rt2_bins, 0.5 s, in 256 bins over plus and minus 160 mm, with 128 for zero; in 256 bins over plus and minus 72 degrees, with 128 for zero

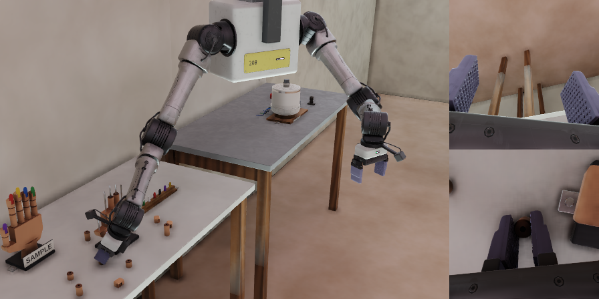R 273 -737 810, -34 -40 -85, -75 66 0, 18. L 576 53 1013, 0 0 -100, 0 -100 0, 94. Camera 1620 -1139 1719, -79 49 -38, 53 85 0

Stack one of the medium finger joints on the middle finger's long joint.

0 127 128 156 128 128 128 254 128 128 128 128 128 128 0
